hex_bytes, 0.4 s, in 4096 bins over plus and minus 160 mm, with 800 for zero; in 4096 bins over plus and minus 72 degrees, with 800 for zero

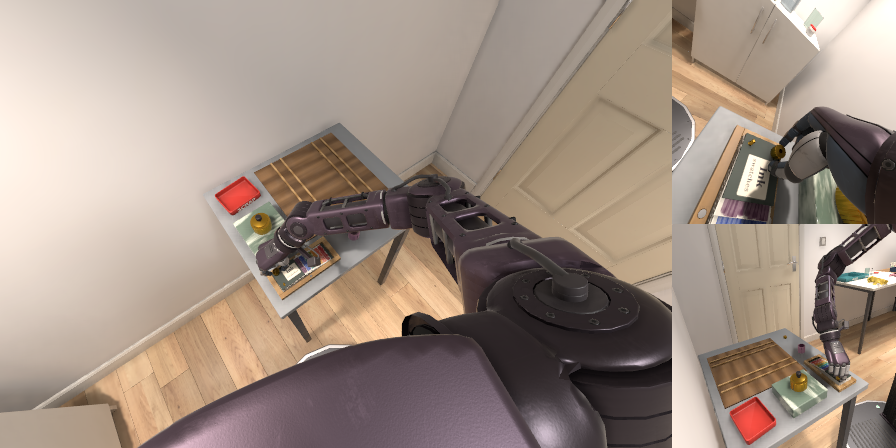R -151 684 250, 1 100 1, -94 1 -35, 13, tips 12 22 104, 12 58 105, 5 36 62, -8 34 55, -18 33 49. Base. Head -22 61. Camera 1507, 0 87 49, 100 0 0

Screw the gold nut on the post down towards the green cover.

7FE80B7F87F48053EAEEA7FF8438008037C1800800800800800800800800800800800800800800800
